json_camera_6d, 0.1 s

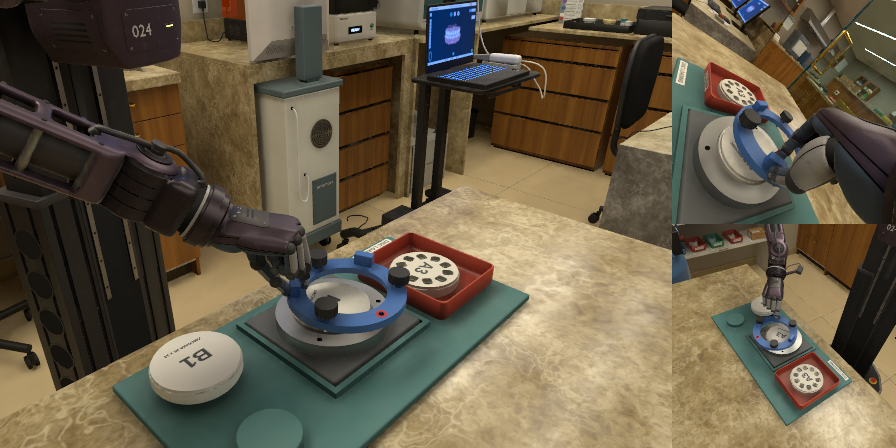R -47 67 606, 30 83 47, 94 -33 -3, 2, tips 13 28 104, 14 48 105, 5 38 53, -9 36 47, -18 35 43. Base. Camera 427, 0 -89 -45
{"arm": {"position": [-0.047, 0.067, 0.606], "rotation": [-0.128, -0.456, 0.881, 0.944, -0.328, -0.033], "gripper": 0.002, "thumb": [0.013, 0.028, 0.104], "index": [0.014, 0.048, 0.105], "middle": [0.005, 0.038, 0.053], "ring": [-0.009, 0.036, 0.047], "little": [-0.018, 0.035, 0.043]}, "base": [0.000, 0.000, 0.000]}

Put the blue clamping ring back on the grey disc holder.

{"arm": {"position": [-0.059, 0.065, 0.611], "rotation": [-0.190, -0.453, 0.871, 0.935, -0.355, 0.020], "gripper": 0.000, "thumb": [0.015, 0.045, 0.099], "index": [0.017, 0.031, 0.098], "middle": [0.005, 0.038, 0.053], "ring": [-0.009, 0.035, 0.047], "little": [-0.018, 0.035, 0.042]}, "base": [0.000, 0.000, 0.000]}
